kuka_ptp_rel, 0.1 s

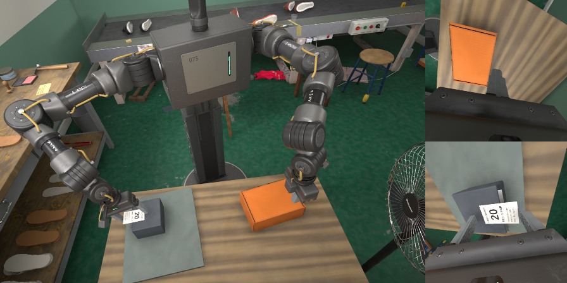R joints 95 74 -123 109 -53 4 -47, 399 -452 102, 4 26 -97, -17 -95 -26, 89. L joints 100 1 -119 61 -69 23 55, 627 89 197, 0 0 -100, 99 -11 0, 0. Torso joints 807. Base. Camera 929 -266 919, -67 20 -72, 36 93 -8

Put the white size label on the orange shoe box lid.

R: PTP_REL {A1 0.44, A2 0.12, A3 0.30, A4 0.37, A5 -0.64, A6 0.11, A7 0.33}
R: GRIP(88.3)
